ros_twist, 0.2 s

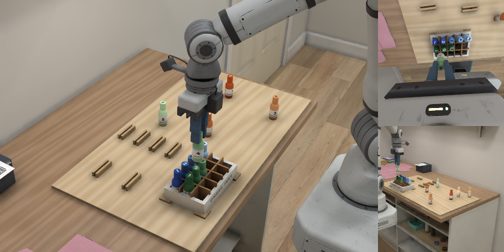R 386 269 196, 0 1 -100, 4 -100 -1, 16. Camera -103 1093 894, 43 -69 -58, -84 -55 3

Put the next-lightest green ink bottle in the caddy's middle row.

twist: {linear: {x: 0.036, y: -0.213, z: -0.043}, angular: {x: 0.00, y: 0.00, z: 0.00}}
gripper: {position: 0.000}
